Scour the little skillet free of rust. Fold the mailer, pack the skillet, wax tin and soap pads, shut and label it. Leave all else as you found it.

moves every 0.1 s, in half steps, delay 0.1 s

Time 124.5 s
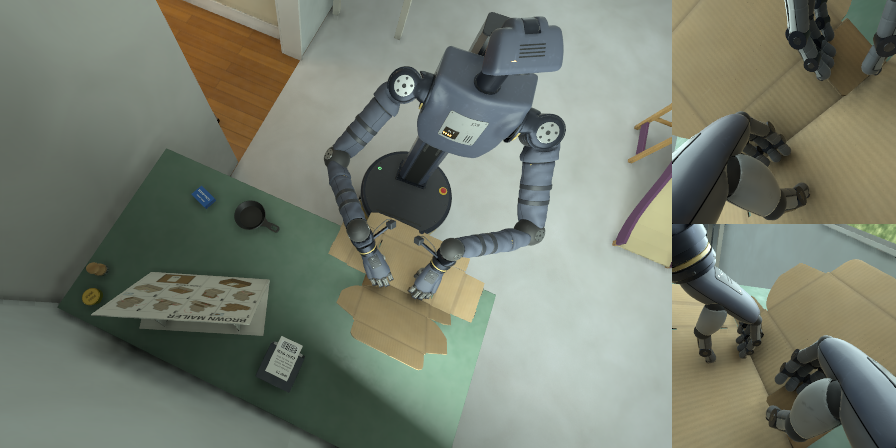C573 R553782294533594491534479408025t515526624i521567626m504567625r487567621l472570609e509766393 L582795286499600499550502587037t523478624i521426625m504426625r487425621l473423610e673761326

R457506482502506501500 L465536476498508499500t486508501 B484500520
R458506484502506501500r500501501 L466536474498506499500t484509500 B485500519
R457506485500508500500 L468536475498506496500t483509500 B486500518
R455506486500508500500 L467536477498508496500t485509499 B486500516
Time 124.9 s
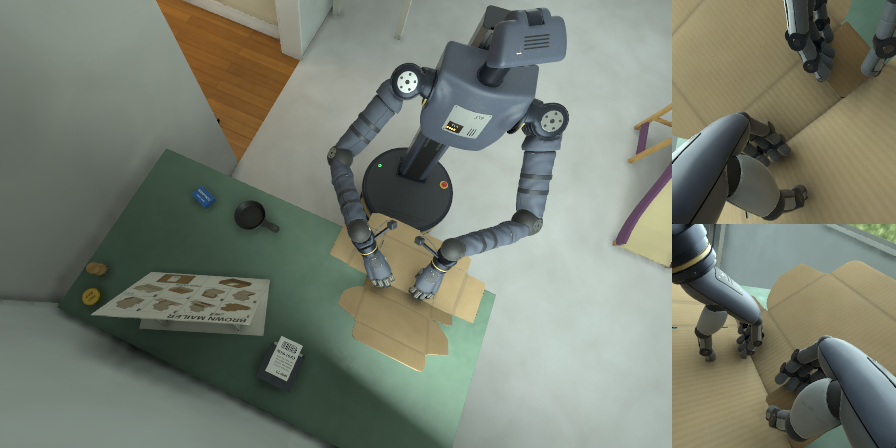C573 R553782293533594491534479408025t515526624i521567626m504567625r487568622l472570609e512764393 L583795286498600498549502587038t520479625i521426625m504426625r487425621l473423610e672759334

R456508487500506500500r500501500 L469536478497508498500t484509499 B487500515
R461506490500506500500 L473536483497506498500e473496497 B489500514
R468506492502506501500 L476536485498506499500t485508500 B490500512
R469506493502506501500 L481536486499506497500t485508500 B491500509
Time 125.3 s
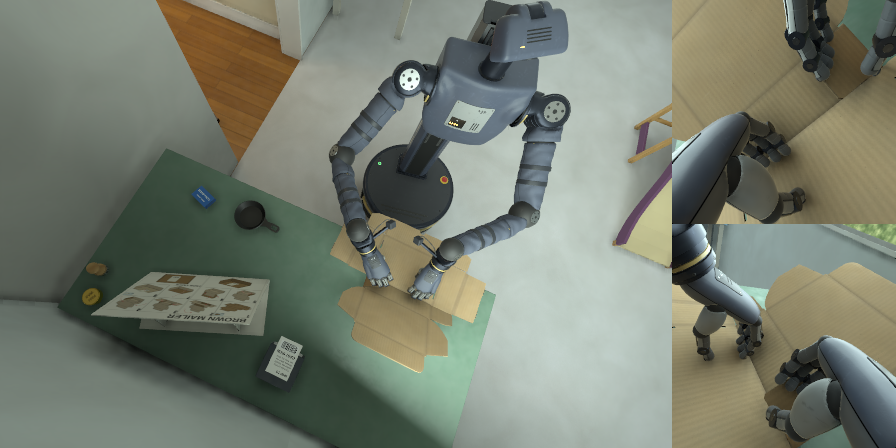C573 R552782294533594490534479408025t515526624i521567626m504567625r488568622l472570609e513763394 L581795286498600498550503587040t516481624i521426625m504426625r487425621l473423610e669757340

R473506495500506500500 L486536489498506496500t486507500 B493500507
R476508497 L488536493 B496500505
R483508497502502501500 L493536496497504498500 B498500503
R488506497502502501500r500499500 L499536497t492506499
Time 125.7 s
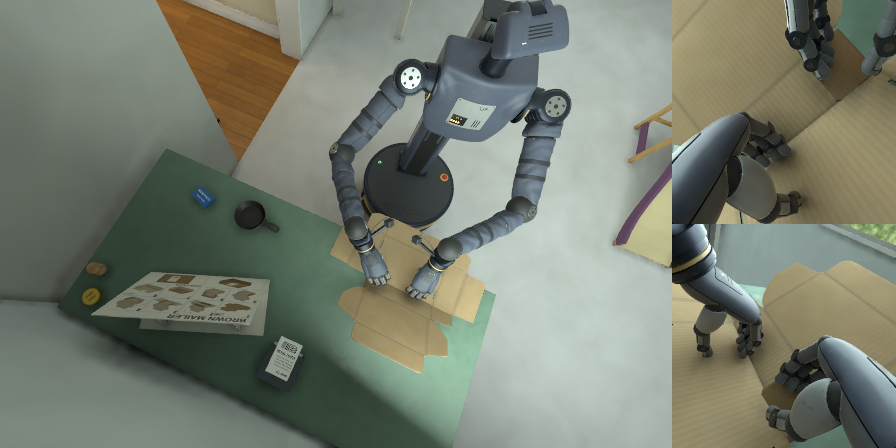C573 R550782295532594490533479408025t515526624i521567626m504567625r488568622l472570609e513763396 L580795287499600498551502586041t510482624i521426625m504426625r487425621l473423610e665755343

R491506499m501501500 L501536498498502499500t494505499
R492506502500502500500 L503536499t496504500
Lt499503501
Lt502502501
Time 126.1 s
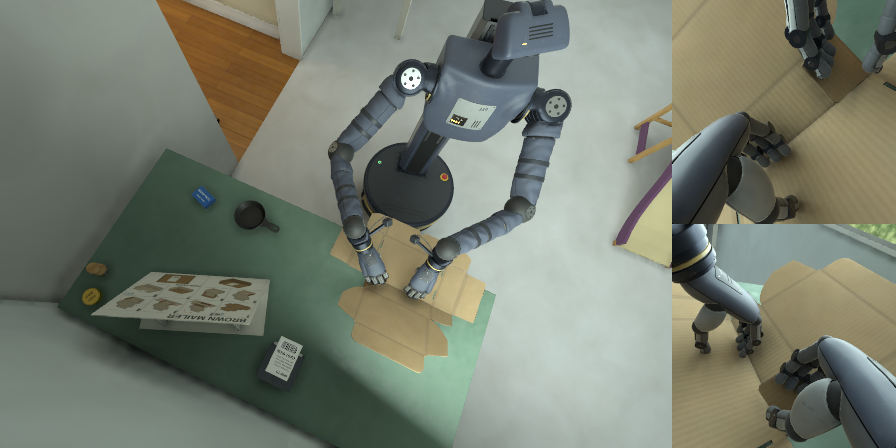C573 R548782296532594489532479408026t515526624i521567626m505568625r488568622l472570609e512763397 L578795287499600498552502585043t506484624i521426625m504426625r487425621l473423610e664755344

Lt504501501
Lt506501501
Rm499500500 Lt507500501
L506536499t508499501
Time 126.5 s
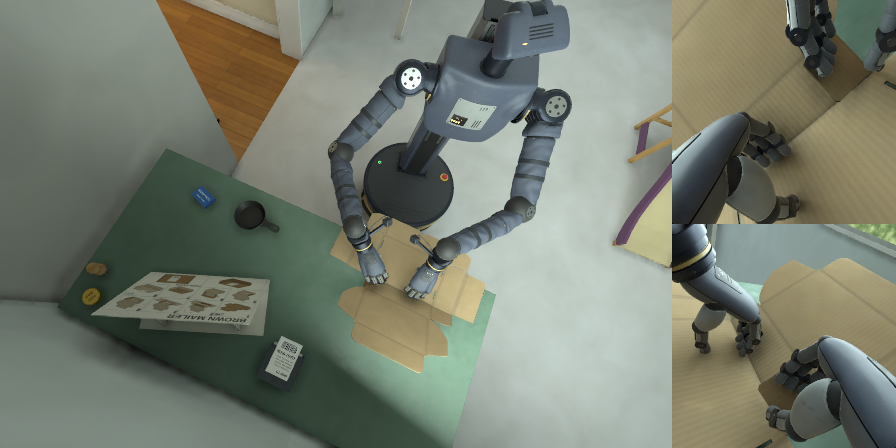C573 R548782296532594489531479407026t515526624i521567626m505567625r488568622l472570609e512763398 L579795287499600498552502585043t508484624i521426625m504426625r487425621l473423610e664754344

Lt508499501
R496506500500496500500 L499510497500500500500t509498501
R486502515498484496500 L503524499t510498501
R475498529494472494500 L505534503498498503500t509498501
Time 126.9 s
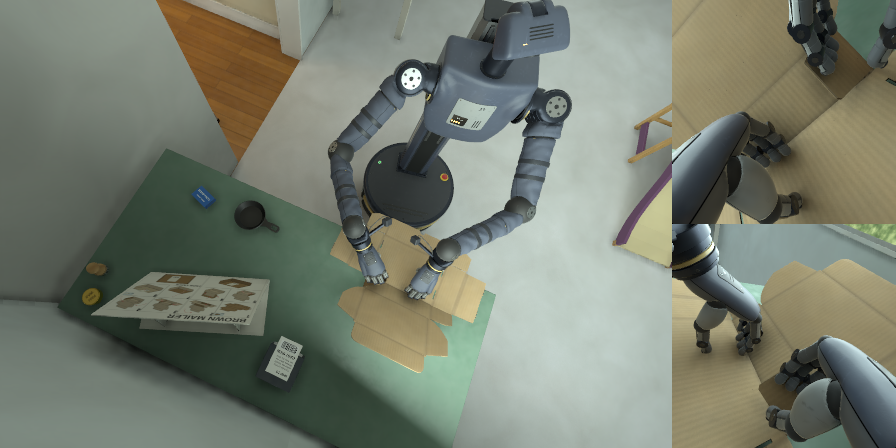C573 R548782296532594490534478408026t515526624i521567626m504567625r488568622l472570609e512763398 L579795286500600499553501585043t513484625i521426625m504426625r487425621l473423610e664754344

R469494535493466496500 L507536507t507496501
R460498530493468496500 L504538505t507497501
R447506521493472493500
R436512519494474494500 Lt507499501
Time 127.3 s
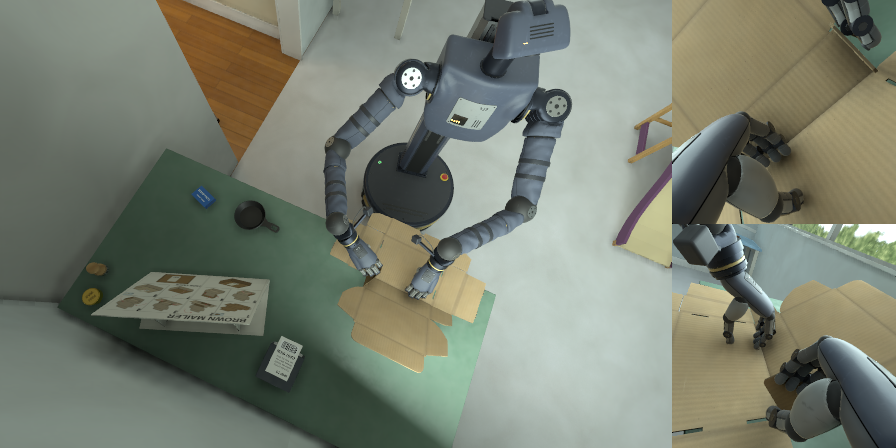C573 R541780304538592492553472420026t515526624i521567626m504567625r488568622l472570609e509762401 L580795287499600498552502585039t514480625i521426625m504426625r487425621l473423610e665755344

R438508520494478499500
R453500527495486504500 L501530503500500500500
R480486539497498517500 L504504509503500499500t508499500
R503472552499508528500 L508476517503498499500
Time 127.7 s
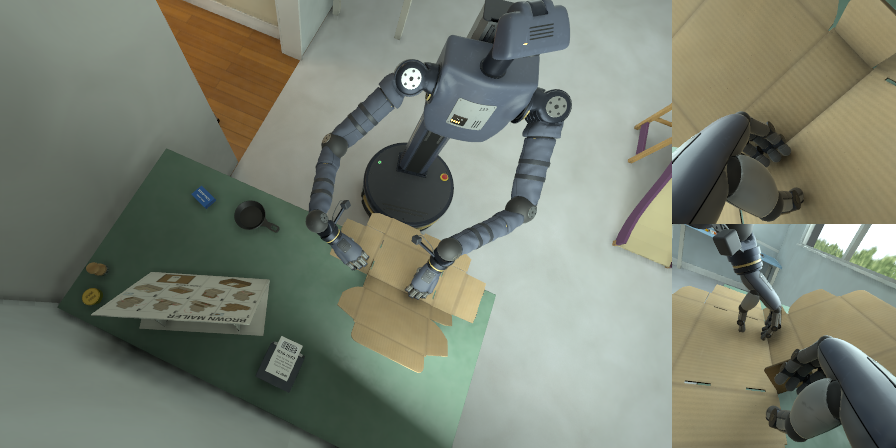C573 R530779310538592493563469429026t515526624i521567626m504567625r488567622l472570609e506760403 L580795287500600500553500585038t515479625i521426625m504426625r487425621l473423610e665755344

R517462560499512532500 L514452527498498503500t503502500
R526460556500512531500 L523446538492498509500t496501500
R538468533502510527500 L534464552485498517500t494501499
R548478502507508523500 L541478559479496522500e589532520
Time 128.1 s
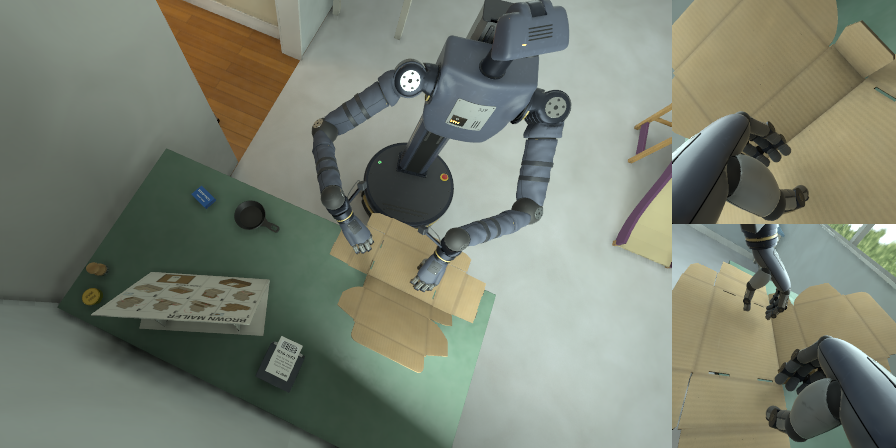C573 R533771322515598490563483424026t515526624i521567626m504567625r488567622l472570609e498757415 L583785294496600496551505586039t519480625i521426625m504426625r487425621l473423610e671755343

R561484467511506516500 L544484562478496524500
R573486444513504513500 L541482566477498526500t499501500
R576488434514504511500 L539482567477498526500
R568490441513504510500 L541482566478496524500
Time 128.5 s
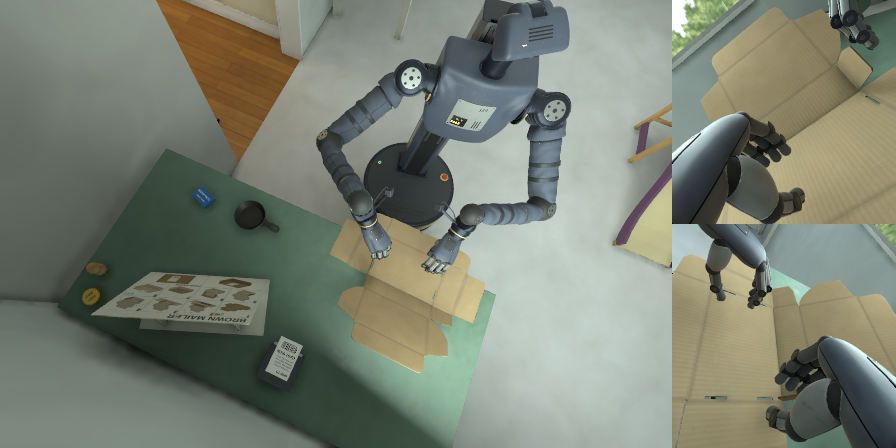C573 R546768314502600498561497421026t515526624i521567626m504567625r488567622l472570609e502754403 L592780307478595479546530584040t516481624i521426625m504426625r487425621l473423610e689763350

R539496468 L541482566478496524500
L534484559479498522500
L517492534
R497502501 L504500509496500502500
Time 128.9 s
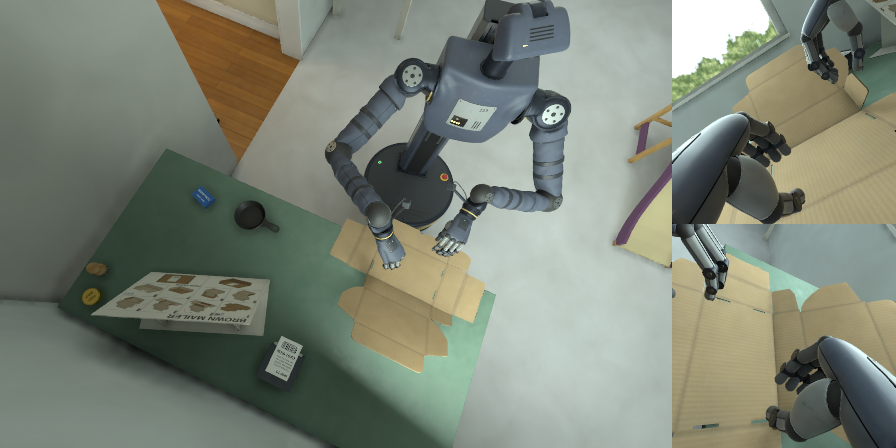C573 R553766308498600502560503420026t515526624i521567626m504567625r488567622l472570609e509751391 L599776320463586464537549578040t516481624i521426625m504426625r487425621l473423610e703771361

R499504497500500500500
hold
hold
hold
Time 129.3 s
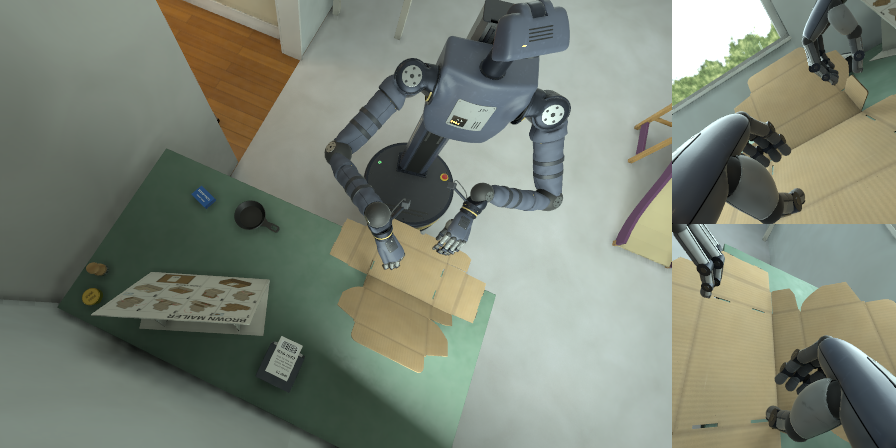C573 R553766308498600502559503420026t515526624i521567626m504567625r488567622l472570609e509751391 L599776320463585463537550578040t515481624i521426625m504426625r487425621l473423610e704772362

R501500503
R500500504 L499504502
hold
hold
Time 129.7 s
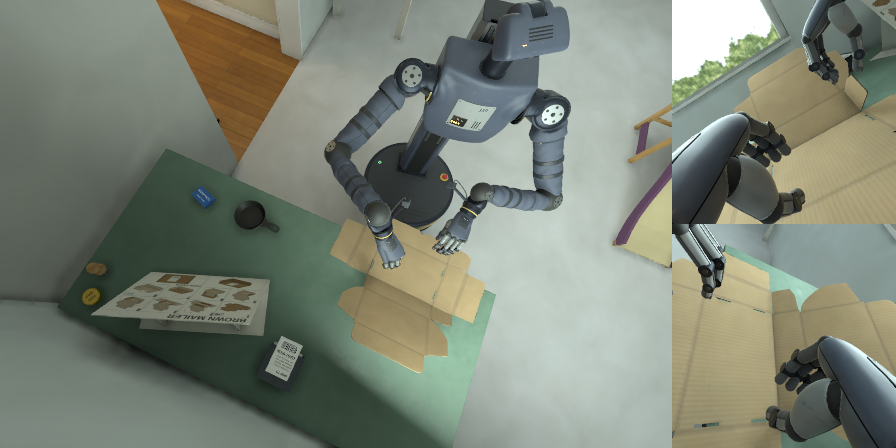C573 R553766309498600502559503420026t515526624i521567626m504567625r488567622l472570609e509751391 L599776320463585463537550578040t515481624i521426625m504426625r487425621l473423610e704772362

hold
hold
Le501492494
hold
R502504501e499490502 Le502490501
